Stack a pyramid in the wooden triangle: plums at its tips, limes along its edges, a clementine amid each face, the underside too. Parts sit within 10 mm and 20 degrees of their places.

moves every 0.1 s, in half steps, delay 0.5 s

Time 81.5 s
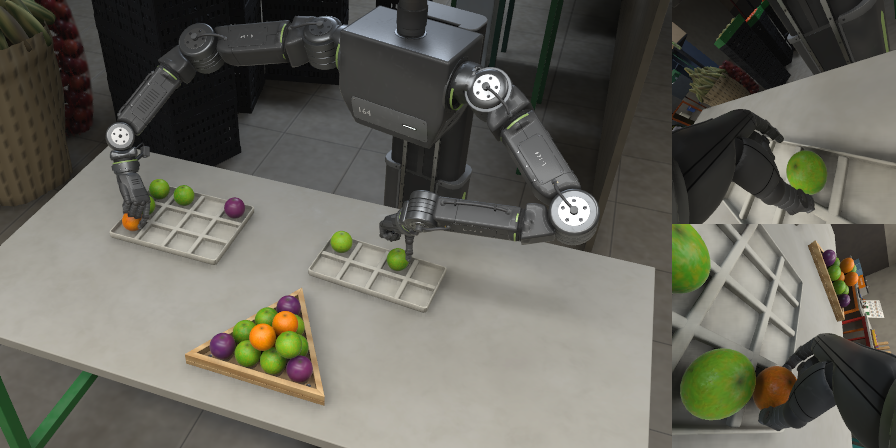C540 R380788601470594485568511428031t513508605i513566605m505537555r492533550l482533544e424705665 L540781567500600500542500409047t513501605i512420605m505463562r492467555l482467550e617725524

R598464396491542484500e489476468
R599468395493542483500e487474454
R599470395493542483500e487476439
R599472393496542485500
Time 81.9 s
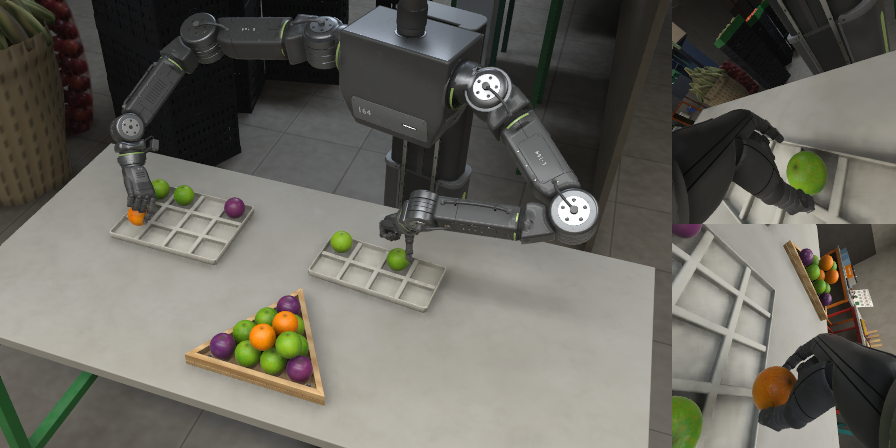C540 R392777588473596488555505417032t513508605i513566605m505538553r492534548l482534544e424701668 L540781567500600500542500409047t513501605i512420605m505463562r492467555l482467550e617725524

R599474393496544485500
R597476394496544485500
R597478394496544487500
R597480394496544487500
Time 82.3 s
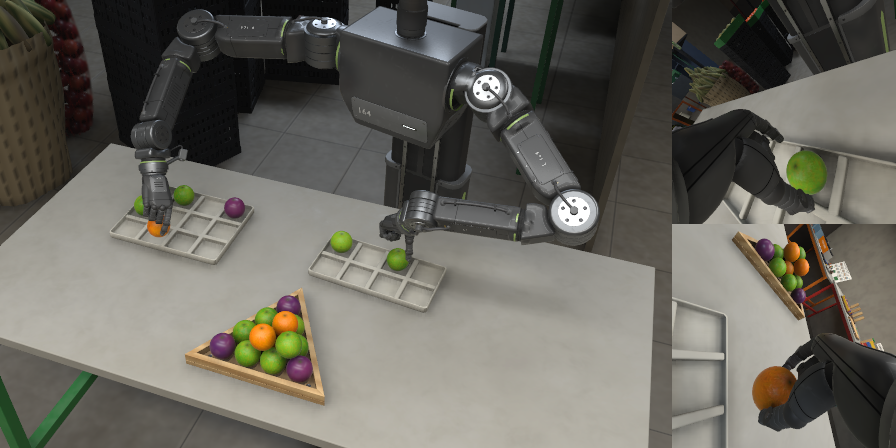C540 R408772570479597491534498406032t513508605i513566605m505538553r492534548l482534544e422697661 L540781567500600500542500409047t513501605i512420605m505463562r492467555l482467550e617725524

R599482393496544487500e512524387
R597486394499546488500e521520376
R597488394499546488500
R599492393501544487500
